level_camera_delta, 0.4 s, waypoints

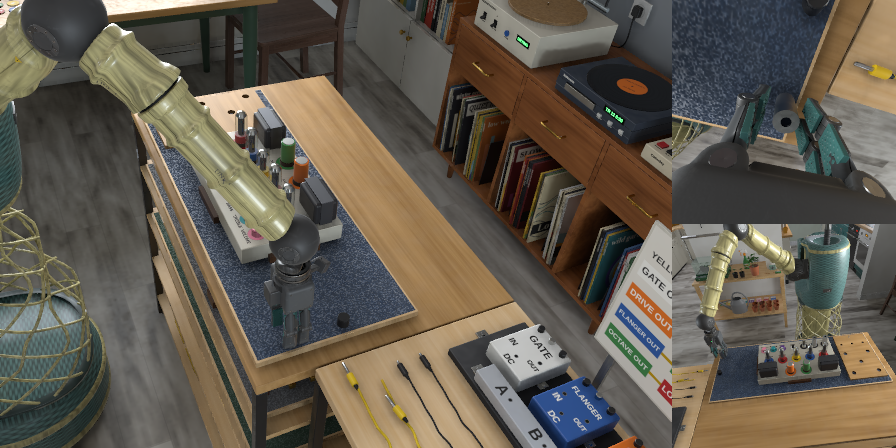R 0 1033 848, 1 100 0, 43 0 -90, 45. Base. Camera 1096, 6 67 74, 100 -8 0

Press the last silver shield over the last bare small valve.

R500499500500500500468 B500500500
